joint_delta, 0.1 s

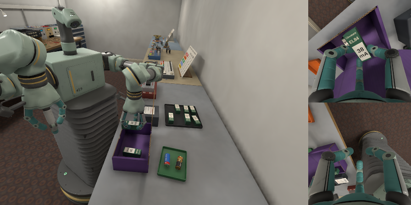R joints 121 62 -86 124 -110 134 33, 341 -292 238, 0 1 -100, -97 26 0, 36, tips 0 -26 146, 22 13 147, -22 13 146. L joints 92 5 -75 86 -139 134 150, 478 -40 138, -1 0 -100, -47 88 1, 34, tips 0 29 147, 20 -12 145, -20 -12 145. Torso joints 256. Base. Camera 797 -433 576, -42 74 -53, 84 53 7

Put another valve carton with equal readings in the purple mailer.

R500500500500500500501501t500500500i500500500m500500500 L502486498479492498513485t500490497i499507499m500507499 B500500500
